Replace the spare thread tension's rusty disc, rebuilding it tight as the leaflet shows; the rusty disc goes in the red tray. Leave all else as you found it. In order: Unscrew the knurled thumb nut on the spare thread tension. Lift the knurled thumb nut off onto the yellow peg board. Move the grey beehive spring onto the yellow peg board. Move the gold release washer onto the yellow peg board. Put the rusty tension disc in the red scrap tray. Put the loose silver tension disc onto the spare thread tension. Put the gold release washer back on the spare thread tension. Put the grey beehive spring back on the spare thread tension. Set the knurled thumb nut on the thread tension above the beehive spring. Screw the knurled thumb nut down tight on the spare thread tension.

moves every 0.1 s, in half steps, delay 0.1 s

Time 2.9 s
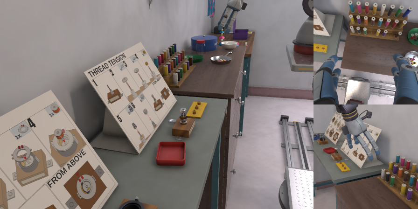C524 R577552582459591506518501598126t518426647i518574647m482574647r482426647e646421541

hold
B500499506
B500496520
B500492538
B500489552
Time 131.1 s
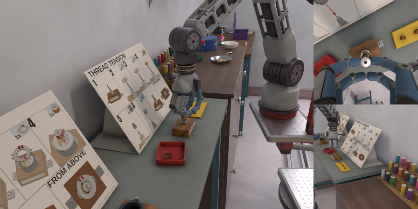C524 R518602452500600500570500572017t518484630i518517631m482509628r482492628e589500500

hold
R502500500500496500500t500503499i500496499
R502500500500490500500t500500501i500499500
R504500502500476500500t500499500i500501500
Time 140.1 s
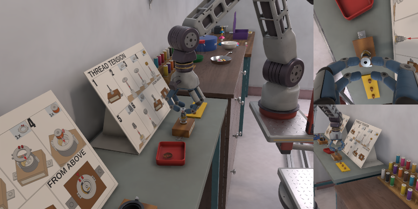C524 R517602460500600500405500532023t519481631i518520630m482519630r482481630e589499503

R484500502500388500500
R484502498500388500500
R485500494500388500500
R485500490500388500500
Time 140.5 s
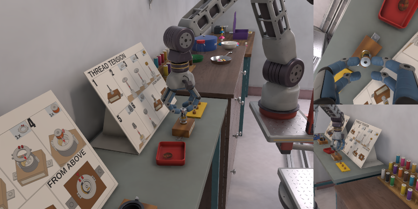C524 R513602459500600500413500451022t519481631i518519630m482519630r482481630e587500502

R487500488500386500500
R490500487500386500500
R494500483500388500500
R498500482500388500500
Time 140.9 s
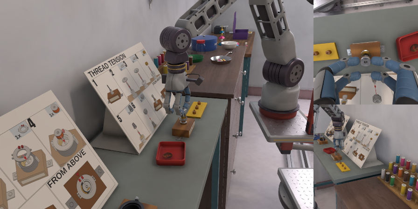C524 R511602457500600500478500402022t519481631i518519630m482519630r482481630e585502500

R502500482500388500500
R504500484500388500500
R506502485498388500500
R510500487498388498500
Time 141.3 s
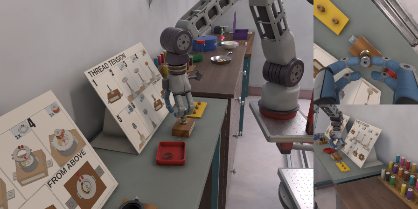C524 R512602453500600500558500419022t519481631i518519630m482519630r482481630e585502499

R513500490500388500500
R515500492500386500500
R517500496500386500500
R516500498500394500500
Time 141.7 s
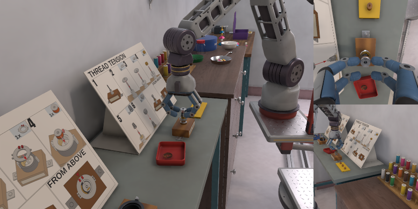C524 R515602451500600500599500489022t519481631i518519630m482519630r482481630e586501498

R512498499500422500500
R508500501500452500500
R504500502500476500500
R502500500500490500500
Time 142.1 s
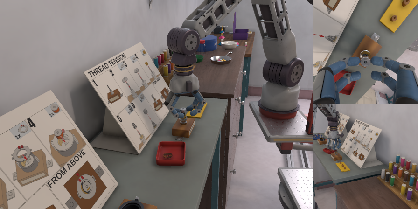C524 R517602451500600500595500531022t519481631i518519630m482519630r482481630e588501499

hold
R500500500
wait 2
R500500500500502500500t500504500i500497500m500497501r500503500
R500500500500506500500t500505500i500495500m500496501r500505500
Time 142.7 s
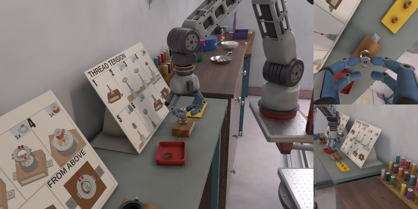C524 R517602451500600500595500532022t519481631i518519630m482519630r482481630e588501499

R498500500500516500500t500505500m500495500
R496500500500532500500t500501499i500498499m500498499r500501499
R490502499500564500500t500504497i500494496m500495497r500504497
R486502500500596500500t500507495i500489494m500491495r500508495
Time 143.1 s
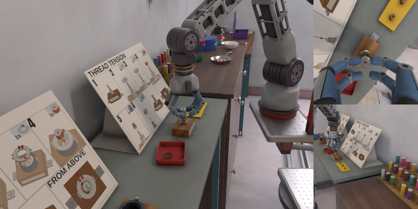C524 R516602451500600500599500513018t519483631i518517631m482515630r482485630e587501498

R483500504500610500500t500508495i500488493m500491494r500509495
R483500506500614500500t500509496i500487494m500492496r500508497
R485500510500614500500t500509496i500487494
R488498513500614500500m500497500
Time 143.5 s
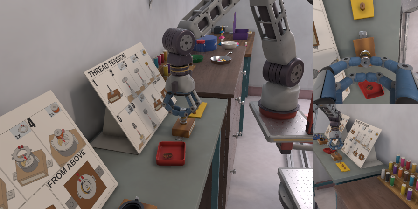C524 R512602452500600500578500437016t519484630i518516630m482506625r482493626e585502498

R492500515502614500500
R494500515502612500500
R498500516500612500500t500507496i500489495m500499500r500501500
R502500516500614500500t500506497i500491496m500501501r500500501
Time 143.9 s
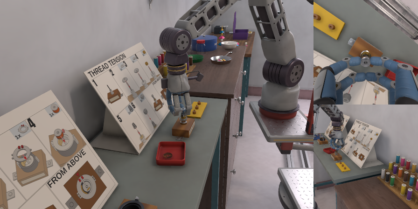C524 R511602455500600500505500400016t519484631i518516630m482506626r482493626e584502500

R506500517500614500500t500505497i500492497m500502501r500498501
R508500515502614500500t500505498i500493497m500503501r500498501
R510500513502614500500t500504498r500498501
R513500510500612500500i500493497m500502501r500498501
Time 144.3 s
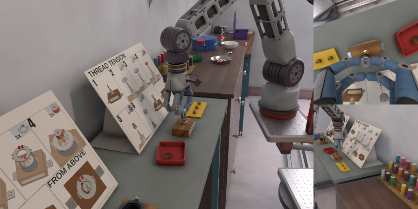C524 R512602459500600500428500430017t519484631i518517631m482508628r482492628e586500502

R515500506500612500500r500499500
R518500504502614500500t499505497i500492497m500499500
R518500500502614500500t499506497i500491496m500498499r500502499
R517500496500614500500t500507497i500490496m500497499r500503499
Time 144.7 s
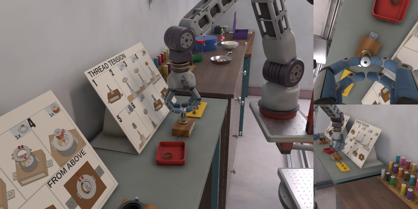C524 R516602460500600500400500507017t518484631i518517631m482509628r482490628e589499503

R515500492500614500500m500498499
R513500490500612500500
R512500487500612500500t500506497i500491496r500499500
R510500485500614500500t500505497m500501500
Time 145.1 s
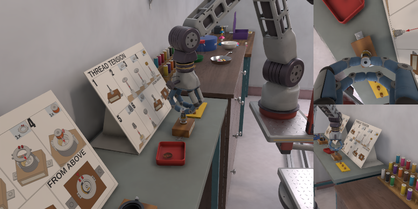C524 R519602458500600500439500579016t519484631i518517631m482507627r482493627e591498502

R506500485502614500500i500492497r500498501
R502500484502614500500i500493497m500502501
R498502484500614500500
R494502483500608500500i500492496
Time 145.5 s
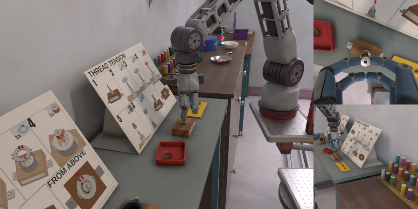C524 R520602455500600500519500598017t519484631i518517631m482509628r482491628e590499501

R493500487500586500500m500500499r500500499
R495500493500558500500i500491496m500499499r500501499
R498500496500530500500t500506497i500490496m500498499r500502499
Ri500489495m500498499r500502499
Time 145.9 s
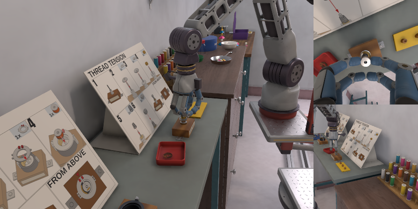C524 R518602452500600500569500573017t519484631i518517631m482509627r482491627e589500499

Rt500507497m500498499r500502499
hold
Rt500505498i500492497
R500500500500496500500t500502499i500497499m500500501r500500501
R502500502500490500500t500499500i500500501m500501500r500499500
